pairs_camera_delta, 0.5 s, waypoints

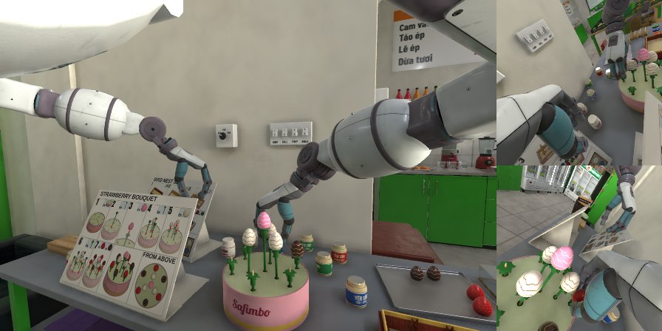R 74 206 694, 1 99 12, -87 -4 48, 26, tips 22 33 153, 34 78 154, 8 82 154. L -188 98 829, 2 100 9, -92 6 -40, 30, tips 21 -33 153, 34 -84 155, 9 -84 155. Base. Camera 417, -2 -100 -9

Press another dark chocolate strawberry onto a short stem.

R: position x=+13 y=-38 z=-4 rotation rx=-0.1 ry=+1.5 rz=-0.4 grip=+19 thumb thumb_x=+0 thumb_y=-8 thumb_z=+0 index index_x=+0 index_y=+13 index_z=+0 middle middle_x=+1 middle_y=+8 middle_z=+0 | L: position x=+0 y=+0 z=+0 grip=+1 thumb thumb_x=+0 thumb_y=-1 thumb_z=+0 index index_x=+0 index_y=+0 index_z=+0 middle middle_x=+0 middle_y=+0 middle_z=+0 | base forward=+0 left=+0 turn_left=+0.0
